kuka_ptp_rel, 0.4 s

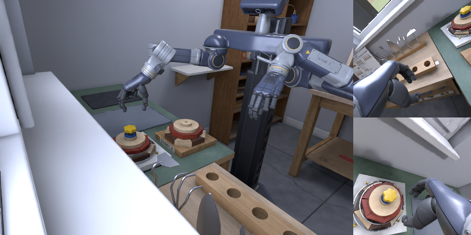R joints 31 96 -81 77 56 -95 81, 615 -208 192, 1 0 -100, 78 -63 1, 56, tips 15 11 124, 23 82 125, 6 83 125, -10 40 66, -21 39 59. L joints 59 94 -58 124 78 -97 61, 412 192 235, 0 0 -100, -100 0 0, 30, tips 15 -24 124, 24 -69 125, 7 -70 125, -10 -40 66, -22 -39 59. Torso joints 479. Base. Camera 1125 443 533, -69 -59 -42, -66 75 4

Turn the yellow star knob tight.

R: PTP_REL {A1 12.00, A2 2.17, A3 5.69, A4 14.39, A5 4.41, A6 -5.55, A7 0.41}
R: GRIP(56.3)
L: PTP_REL {A1 0.06, A2 -0.28, A3 -0.45, A4 0.17, A5 -0.40, A6 0.25, A7 0.04}
L: GRIP(30.3)
SET_torso({t1 2.2})
